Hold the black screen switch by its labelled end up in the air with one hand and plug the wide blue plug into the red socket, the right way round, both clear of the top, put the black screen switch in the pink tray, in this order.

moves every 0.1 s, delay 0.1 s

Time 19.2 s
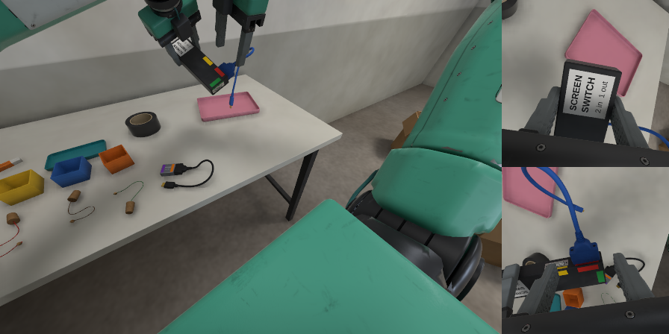C546 R488529367475593527564536433064e592487331 L458533385495581558572463559056e412513277

R495494496505516510500
R494495496505516511500
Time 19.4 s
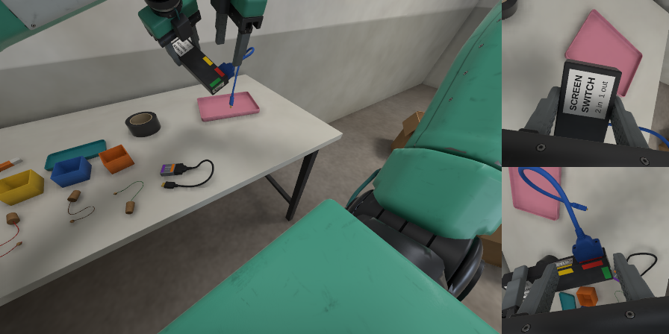C546 R487528366472591532554542427072e593486329 L458533385495581558572463559056e412513277

R494495496505516511500
R495495497504516512500
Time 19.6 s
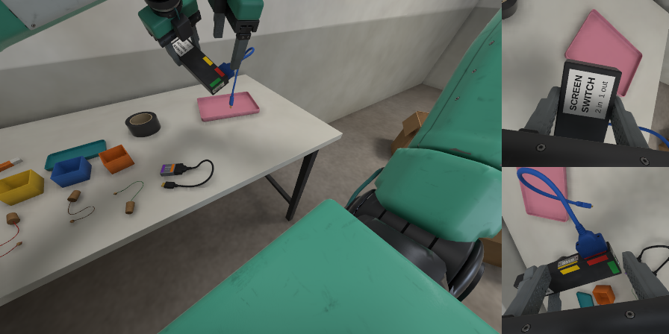C546 R486527366470587539541549423084e594485326 L458533385495581558572463559056e412513277

R495494497503515512500e502501499
R494494496503514513500e502502501
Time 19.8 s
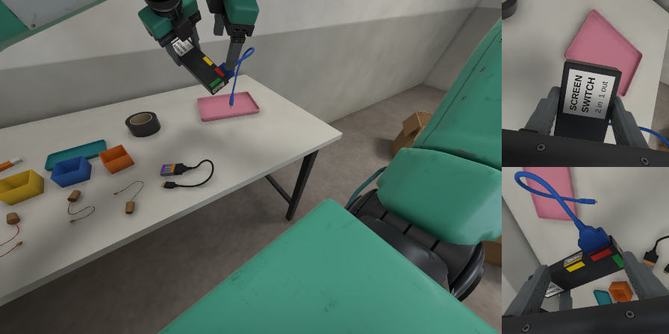C546 R485526366467583545527554420084e594483324 L458533385495581558572463559056e412513277

R494496497503514513500e501498496
R494497497504514514500e500498498
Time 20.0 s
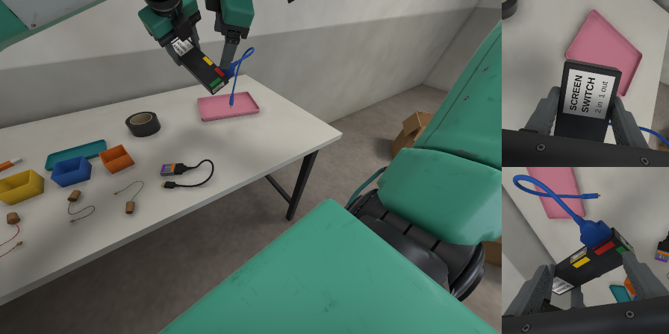C546 R483525365465579550514557419084e595484324 L458533385495581558572463559056e412513277

R493499497504514514500e499503505
R492501498503513515500e497502505
